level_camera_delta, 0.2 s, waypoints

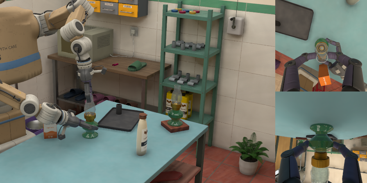R -185 756 1659, 62 47 63, -71 0 70, 61, tips 0 -39 146, 0 38 146. L -180 646 1665, 14 99 0, 3 0 -100, 23, tips 0 22 129, 0 -18 130. Base. Camera 1542, 1 34 94, 100 -3 0

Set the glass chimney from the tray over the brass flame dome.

R500500500500500500485t500536489i500451480 L500501500500500500485t500481489i500529481
